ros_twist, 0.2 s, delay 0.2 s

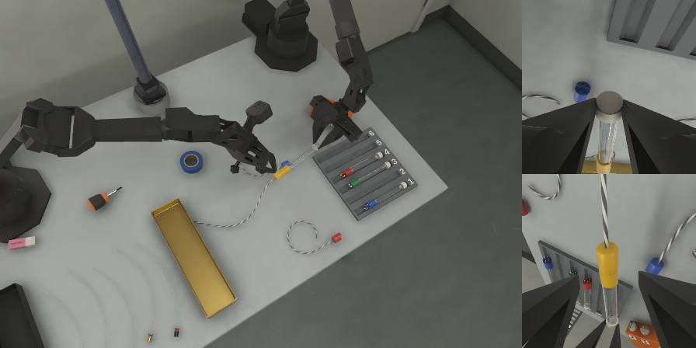R 417 102 938, 40 49 -77, -87 -5 -49, 39. L 433 259 909, 3 -50 -87, 100 5 1, 17. Camera 738 -234 1812, -32 31 -89, 61 79 6

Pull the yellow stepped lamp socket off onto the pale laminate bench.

right_twist: {linear: {x: 0.025, y: 0.020, z: -0.057}, angular: {x: 0.08, y: -0.05, z: 0.03}}
right_gripper: {position: 0.034}
left_twist: {linear: {x: 0.000, y: 0.000, z: 0.000}, angular: {x: 0.00, y: 0.00, z: 0.00}}
left_gripper: {position: 0.007}
